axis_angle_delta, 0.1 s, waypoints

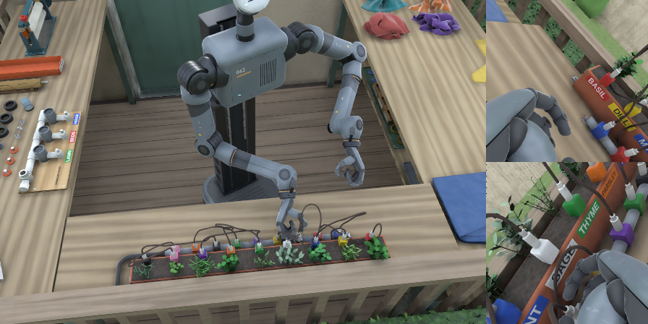R 629 -119 61, 90 22 -37, 7 -93 -36, 8, tips 17 29 107, 25 64 109, 6 44 74, -13 41 66. L 546 132 105, 26 -88 -39, -83 -41 37, 14, tips 17 -25 107, 26 -67 109, 6 -44 75, -13 -40 66. Base. Camera 1157 -604 1412, -54 28 -80, 49 87 -3

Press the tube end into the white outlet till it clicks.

right position: 0.0 0.0 0.0; gripper: 0.5; thumb: 0.0 0.3 0.0; index: 0.0 -0.3 0.0; middle: 0.0 0.0 0.0; ring: 0.0 0.0 0.0
left position: 0.0 0.0 0.0; gripper: 1.4; thumb: 0.0 0.1 0.1; index: 0.0 0.0 0.0; middle: 0.0 0.0 -0.1; ring: 0.0 0.0 0.0
base: 0.0 0.0 0.0
